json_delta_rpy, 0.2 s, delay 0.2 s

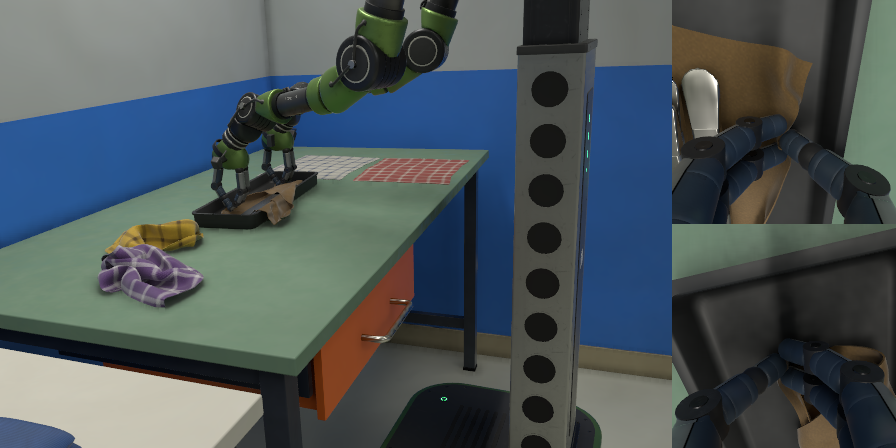R 612 -155 823, 3 0 -100, -100 -2 -3, 0, tips 0 -7 146, 12 5 147, -12 4 147. L 604 97 826, 11 0 -99, 99 6 11, 0, tips 0 6 146, 12 -7 147, -12 -4 147. Base. Camera -269 1350 1204, 41 -87 -28, -91 -42 -5

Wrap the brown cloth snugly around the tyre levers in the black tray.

{"right": {"position": {"x": 0.9, "y": -0.1, "z": 0.1}, "rotation": {"roll": 0.0, "pitch": -0.1, "yaw": 0.4}}, "left": {"position": {"x": 0.7, "y": 0.3, "z": -0.1}, "rotation": {"roll": -0.3, "pitch": -0.6, "yaw": 0.0}}}
